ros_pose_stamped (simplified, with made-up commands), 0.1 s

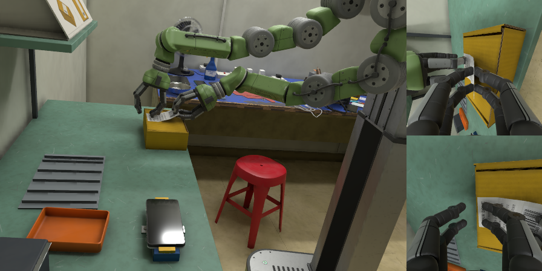R 716 -48 927, 22 14 -96, -95 -18 -25, 29, tips 19 -23 146, 18 22 146, -18 22 146, -18 -23 147. L 610 -65 933, 83 17 -53, -52 -10 -85, 0, tips 19 4 146, 18 -7 146, -18 -6 146, -18 6 145. Base. Camera 563 1116 1336, -5 -92 -38, -99 -1 13
right_pose: {position: {x: 0.7158, y: -0.0479, z: 0.9272}, orientation: {x: -0.766, y: 0.629, z: -0.042, w: 0.127}}
right_gripper: {position: 0.0286}
right_thumb: {thumb_x: 0.0185, thumb_y: -0.0225, thumb_z: 0.1465}
right_index: {index_x: 0.0184, index_y: 0.0221, index_z: 0.1461}
right_middle: {middle_x: -0.0184, middle_y: 0.0224, middle_z: 0.1462}
right_ring: {ring_x: -0.0184, ring_y: -0.0228, ring_z: 0.1466}
left_pose: {position: {x: 0.6098, y: -0.0653, z: 0.9326}, orientation: {x: -0.676, y: 0.555, z: -0.306, w: 0.376}}
left_gripper: {position: 0.0000}
left_thumb: {thumb_x: 0.0186, thumb_y: 0.0040, thumb_z: 0.1463}
left_index: {index_x: 0.0184, index_y: -0.0068, index_z: 0.1463}
left_middle: {middle_x: -0.0184, middle_y: -0.0056, middle_z: 0.1461}
left_ring: {ring_x: -0.0184, ring_y: 0.0055, ring_z: 0.1453}
base: {forward: 0.0000, left: 0.0000, turn_left: 0.000}

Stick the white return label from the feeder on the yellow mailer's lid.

right_pose: {position: {x: 0.7140, y: -0.0470, z: 0.9164}, orientation: {x: -0.766, y: 0.629, z: -0.041, w: 0.128}}
right_gripper: {position: 0.0298}
right_thumb: {thumb_x: 0.0185, thumb_y: -0.0227, thumb_z: 0.1466}
right_index: {index_x: 0.0184, index_y: 0.0228, index_z: 0.1462}
right_middle: {middle_x: -0.0184, middle_y: 0.0227, middle_z: 0.1463}
right_ring: {ring_x: -0.0184, ring_y: -0.0236, ring_z: 0.1461}
left_pose: {position: {x: 0.6094, y: -0.0658, z: 0.9332}, orientation: {x: -0.676, y: 0.555, z: -0.305, w: 0.376}}
left_gripper: {position: 0.0003}
left_thumb: {thumb_x: 0.0186, thumb_y: -0.0087, thumb_z: 0.1400}
left_index: {index_x: 0.0184, index_y: 0.0151, index_z: 0.1344}
left_middle: {middle_x: -0.0184, middle_y: 0.0135, middle_z: 0.1360}
left_ring: {ring_x: -0.0184, ring_y: -0.0094, ring_z: 0.1376}
base: {forward: -0.0001, left: -0.0001, turn_left: 0.000}
